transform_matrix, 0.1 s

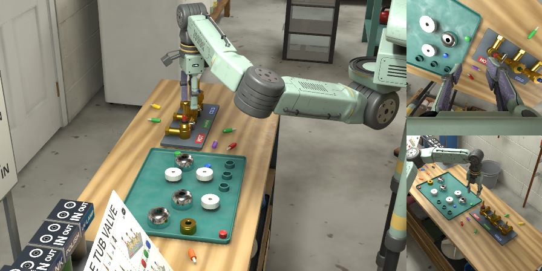R 720 2 174, 1 -1 -100, 57 -82 1, 52. Camera 205 1430 869, 28 -84 -47, -95 -32 1
matrix: 0.821 0.571 0.009 0.720 0.571 -0.821 -0.006 0.002 0.004 0.010 -1.000 0.174; gripper: 0.052

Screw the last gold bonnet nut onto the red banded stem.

matrix: 0.721 0.693 -0.002 0.703 0.693 -0.721 0.002 0.050 -0.001 -0.003 -1.000 0.169
